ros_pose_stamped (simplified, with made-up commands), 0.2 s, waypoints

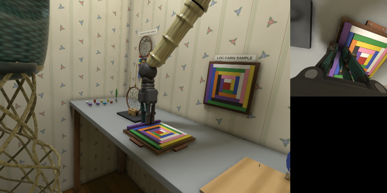R 463 -364 43, -8 -11 -99, -50 -86 14, 15. Camera -221 -586 289, 92 33 -18, 35 -93 8
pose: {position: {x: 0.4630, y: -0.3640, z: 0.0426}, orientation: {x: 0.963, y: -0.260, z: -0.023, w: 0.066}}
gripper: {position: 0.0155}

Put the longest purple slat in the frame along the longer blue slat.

pose: {position: {x: 0.4603, y: -0.3675, z: 0.0422}, orientation: {x: 0.963, y: -0.260, z: -0.023, w: 0.065}}
gripper: {position: 0.0000}
